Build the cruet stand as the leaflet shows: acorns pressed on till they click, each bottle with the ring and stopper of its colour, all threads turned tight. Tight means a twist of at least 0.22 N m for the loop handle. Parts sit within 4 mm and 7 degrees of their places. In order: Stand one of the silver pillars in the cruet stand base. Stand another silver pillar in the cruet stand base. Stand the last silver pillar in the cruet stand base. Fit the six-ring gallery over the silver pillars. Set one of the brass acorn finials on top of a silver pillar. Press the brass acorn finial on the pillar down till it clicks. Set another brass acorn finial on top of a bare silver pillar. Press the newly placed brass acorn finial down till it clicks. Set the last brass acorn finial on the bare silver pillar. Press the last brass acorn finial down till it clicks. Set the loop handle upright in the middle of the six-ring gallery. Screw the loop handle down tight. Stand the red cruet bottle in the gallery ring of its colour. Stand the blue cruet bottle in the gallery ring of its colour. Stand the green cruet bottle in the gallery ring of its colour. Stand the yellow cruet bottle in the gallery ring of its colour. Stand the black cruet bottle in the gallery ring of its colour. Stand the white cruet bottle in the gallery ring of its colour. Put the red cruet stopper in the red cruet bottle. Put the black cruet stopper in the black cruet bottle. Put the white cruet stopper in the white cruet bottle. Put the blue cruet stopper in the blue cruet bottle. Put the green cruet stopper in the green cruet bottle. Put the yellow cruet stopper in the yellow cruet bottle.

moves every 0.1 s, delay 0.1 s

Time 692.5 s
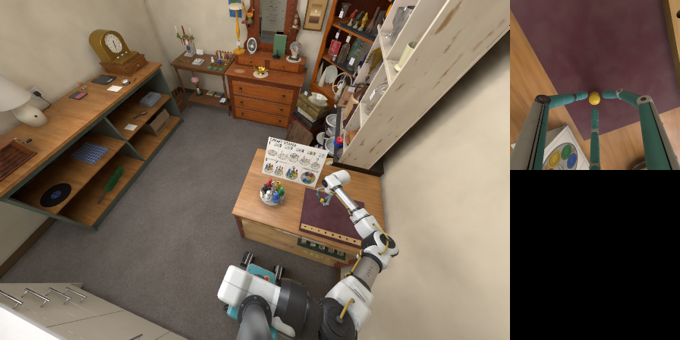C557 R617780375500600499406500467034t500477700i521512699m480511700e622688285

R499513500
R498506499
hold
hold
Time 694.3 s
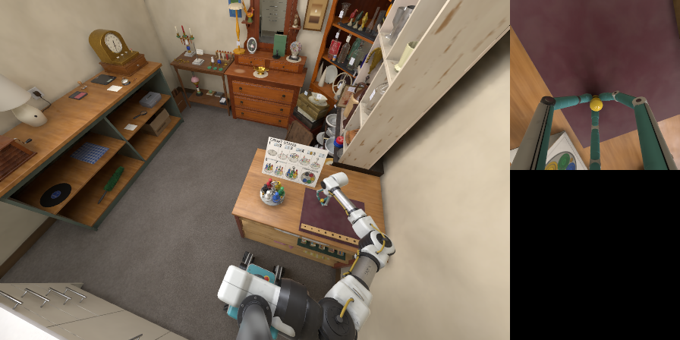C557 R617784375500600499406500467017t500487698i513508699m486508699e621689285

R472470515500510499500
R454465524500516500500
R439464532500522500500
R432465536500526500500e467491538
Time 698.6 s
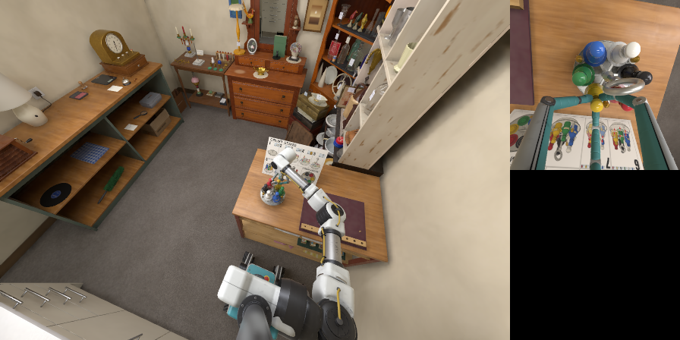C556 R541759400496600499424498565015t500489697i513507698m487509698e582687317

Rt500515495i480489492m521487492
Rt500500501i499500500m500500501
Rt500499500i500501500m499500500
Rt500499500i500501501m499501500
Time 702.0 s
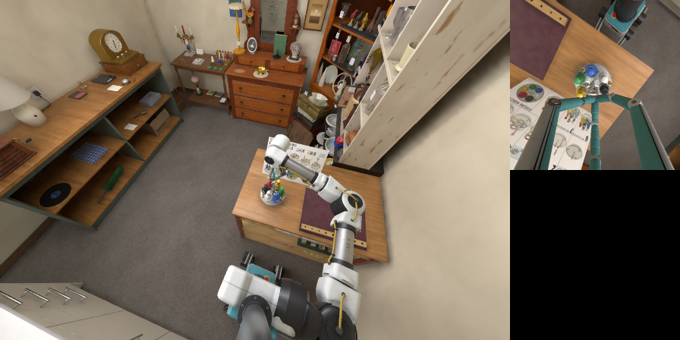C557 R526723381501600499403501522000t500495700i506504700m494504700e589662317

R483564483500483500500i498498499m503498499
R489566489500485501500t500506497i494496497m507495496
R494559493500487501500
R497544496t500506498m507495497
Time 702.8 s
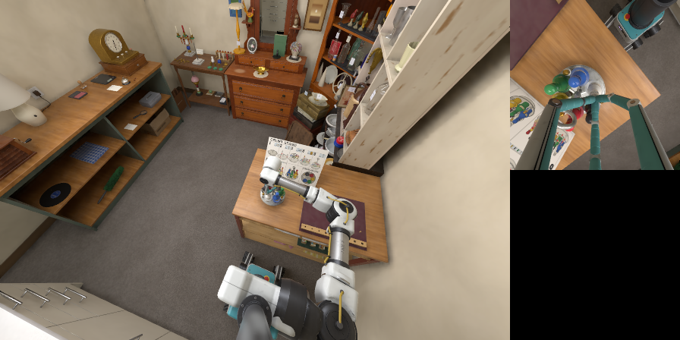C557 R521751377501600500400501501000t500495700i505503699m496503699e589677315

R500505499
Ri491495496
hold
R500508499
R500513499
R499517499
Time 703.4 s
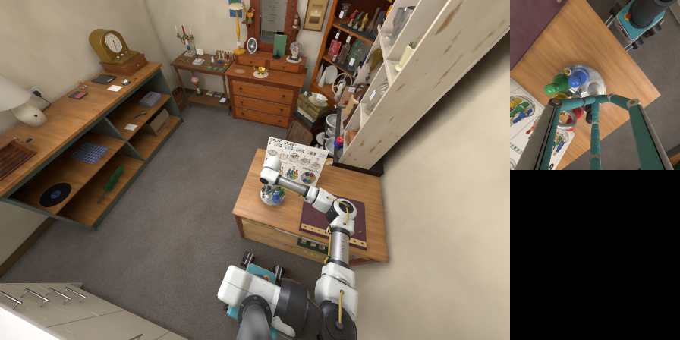C556 R522751378501600500400501501000t500496700i506503699m497503698e589677316

R499521499t500509497m509494497
R499525499
R499529499
R499531499
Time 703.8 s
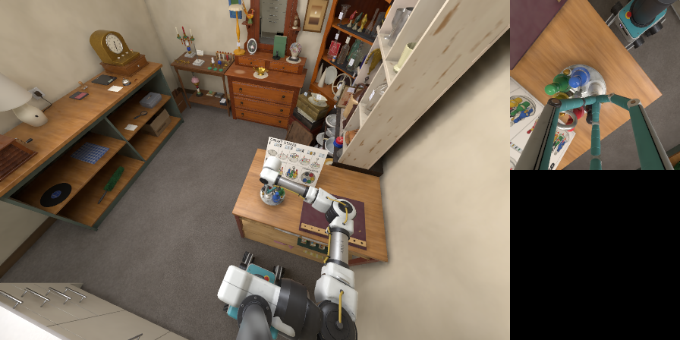C556 R521751380501600501400501501000t500496698i506504699m497504697e588678318

R498534499
R498535499
hold
R499535499
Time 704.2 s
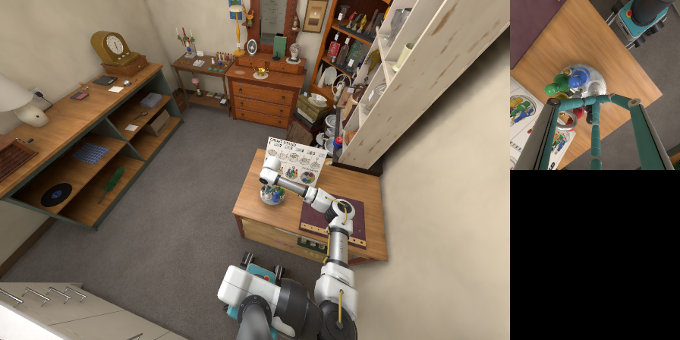C556 R521752381501600502400501501000t500496698i506504698m497504697e587679320

hold
R499503505499500500500
hold
hold
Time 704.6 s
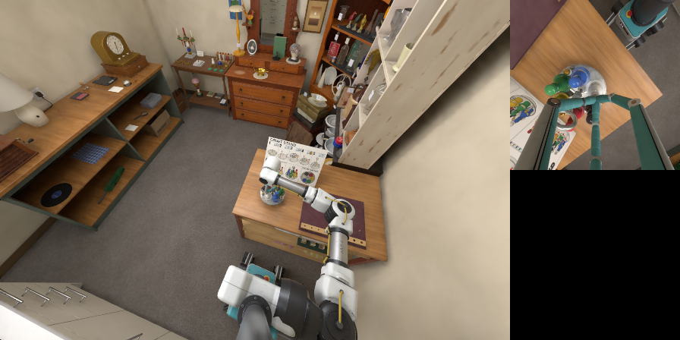C556 R521751380501600501400501501000t500496699i507503699m497504698e587678318

hold
hold
R500503500
R500499500t500500499i497498498m500498499
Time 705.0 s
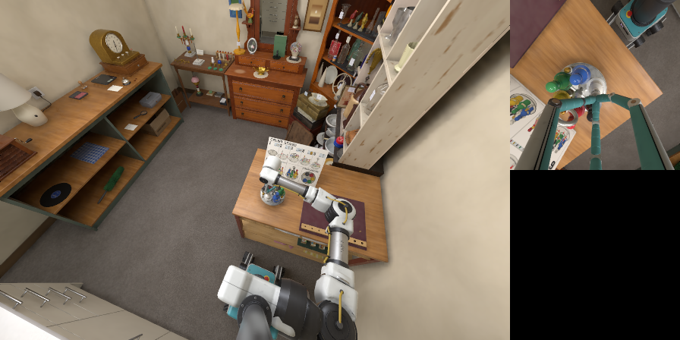C556 R522751379501600501400501501000t500496699i507504699m497504698e588678316

R501494498502500501500t500483500i512507500m485507501
R502489495505500502500t500470500i523514500m474513501
R505485487511500505500t500473500i523514501m475514501
R510485479516500509500
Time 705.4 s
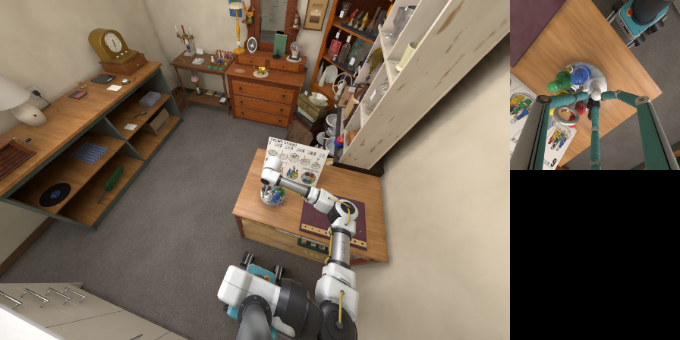C557 R523748376498600508400498501054t500466699i529517700m471517700e593678313

R514490472521500512500t500496500
R517494467525500515500
R517499465526500515500
R515502465526500516500
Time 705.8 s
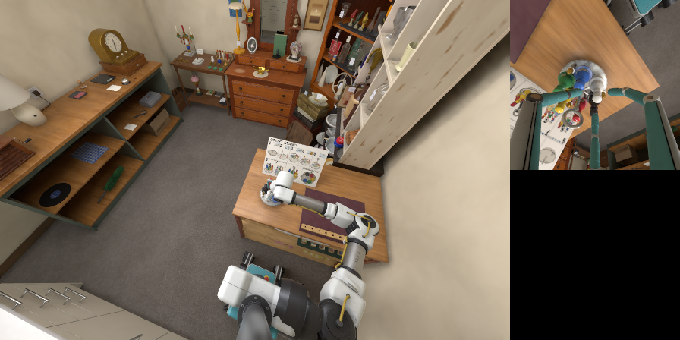C557 R527746370484593532401484499059t500464699i531518699m469518699e614685295

R512504469524500514500
R510505474521500512500
R506503482515500508500
R503502488510500505500
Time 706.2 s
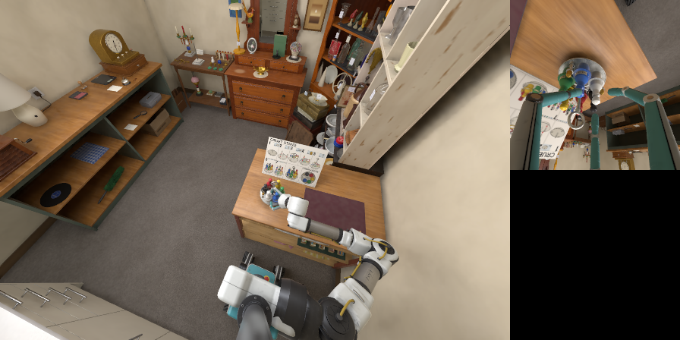C556 R530746363472579554405470493060t500464699i531518699m468518699e626696274

hold
hold
R499500499
hold
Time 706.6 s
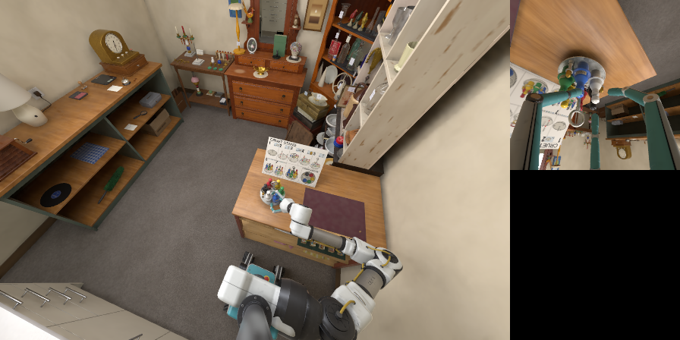C557 R530746362470576557405469492060t500464699i531518699m468518699e627698270

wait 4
R499500501
hold
hold
hold
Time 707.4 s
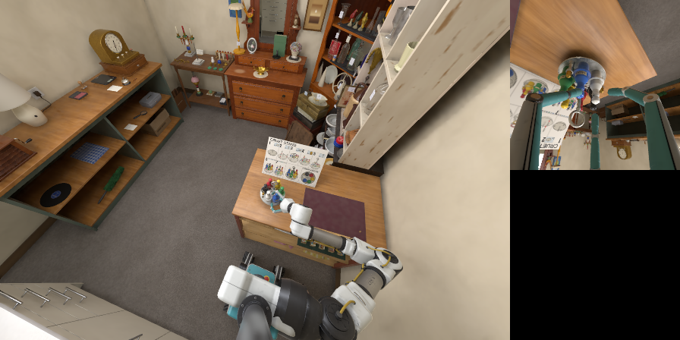C557 R530747362470576557405469492060t500464699i531518699m468518699e627698270

hold
Re505491499
Re508479504
Re511467507
R499499499500500500500e511462510
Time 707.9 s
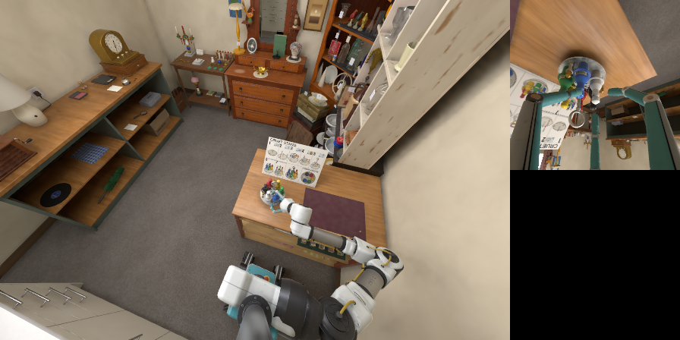C557 R530747362470576557405469492060t500464699i531518699m468518699e628693272

Re510459511
Re508456512
Re506459511
Re503459512
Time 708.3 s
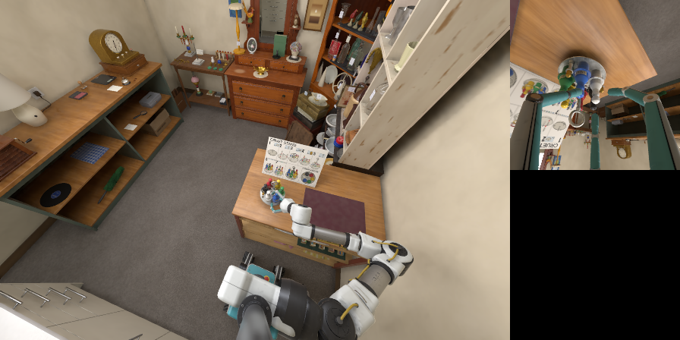C557 R530747362470576557405469492060t500464699i531518699m468518699e630680276

Re501461512
Rt500499500i501500500e500459512
R502491494t500494500i506503500m495503500e503463503
R506479486t500488500i510506500m490506500e510464490
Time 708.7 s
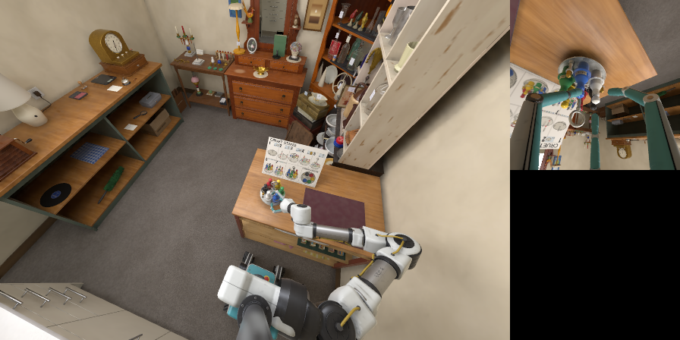C557 R530746361470576557405469492063t500462699i533519699m467519699e630667280

R510468479t500487500i512507500m488507500
R512465476
R511467477m496502500
R509470480e510463478
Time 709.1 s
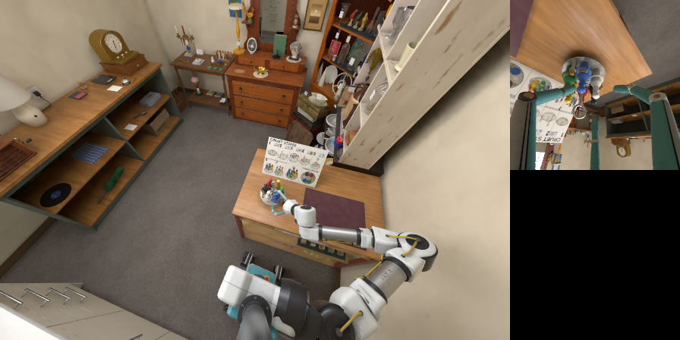C557 R535736355470576557405468492089t500449699i544525699m456526699e635658274

R506478485e506459485
R503487492e502467492
Re502484495
hold
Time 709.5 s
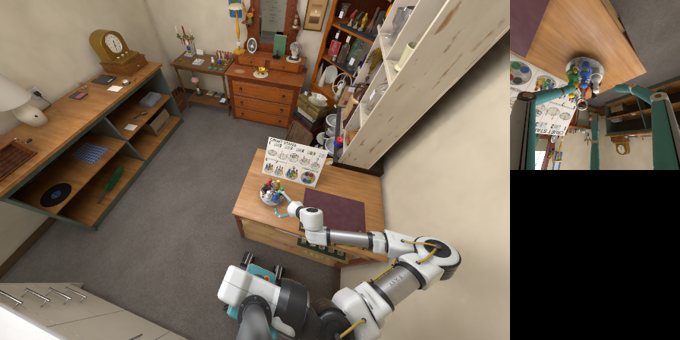C556 R536730351470576557405468492089t500449699i544525699m456526700e636648271

hold
R498499499500500500500
hold
hold
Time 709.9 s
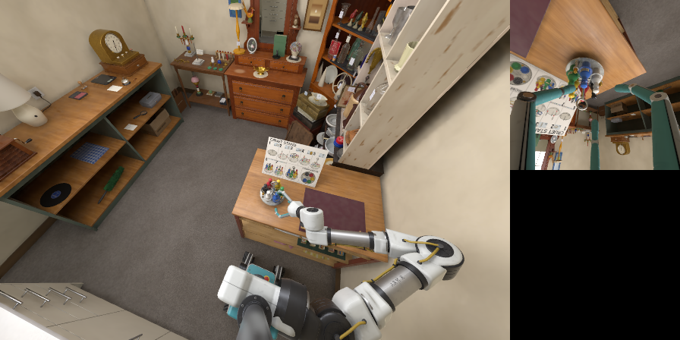C556 R536730351469576557406468492089t500449699i544525699m456526700e635647271

hold
hold
hold
hold
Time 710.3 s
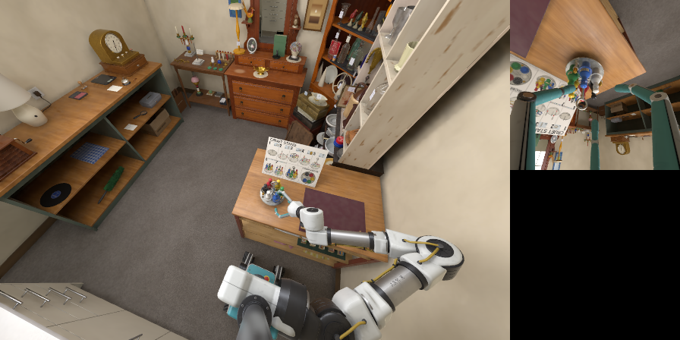C556 R536730351469576557406468492089t500449699i544525699m456526700e635647271

hold
hold
hold
hold
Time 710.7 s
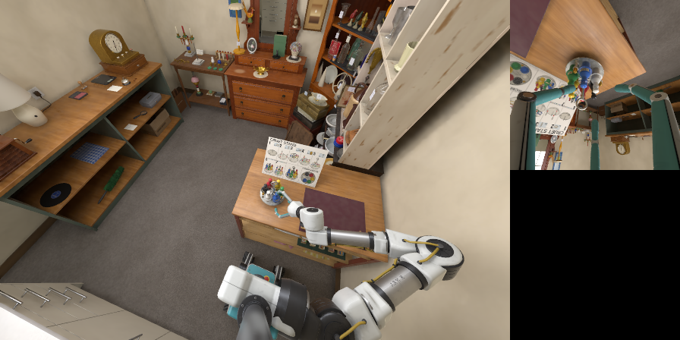C556 R536730351469576557406468492089t500449699i544525699m456526700e635647271

done
